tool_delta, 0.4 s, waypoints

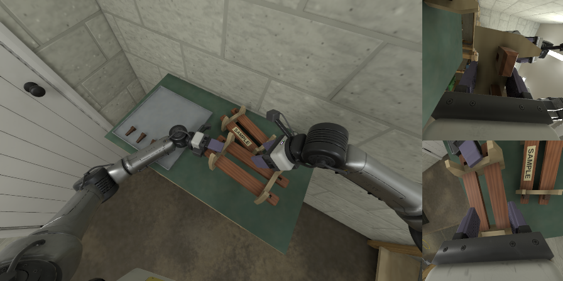R 159 451 171, -44 87 22, 67 15 73, 56. L 32 557 225, 92 -7 -39, -6 -100 5, 55. Base. Head 15 64. Camera 702, 0 90 44, 100 0 0

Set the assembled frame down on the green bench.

R508503532488492486500 L500501500498500500490 B500500500 E499500
